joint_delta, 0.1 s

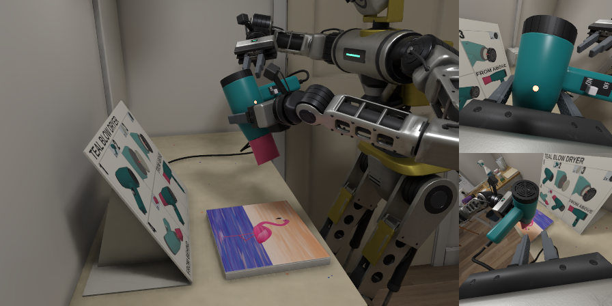R joints 98 58 -80 132 94 -45 -156, 381 -37 1112, 33 76 -57, 86 -49 -15, 24. L joints 28 65 -31 126 -75 31 -29, 430 116 1039, 44 -86 -24, -88 -47 9, 77. Torso joints 396. Base. Camera 631 991 1248, -16 -93 -32, -98 19 -4

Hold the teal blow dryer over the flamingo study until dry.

R501500500500500499501500 L388461602477650501320490 B500500500
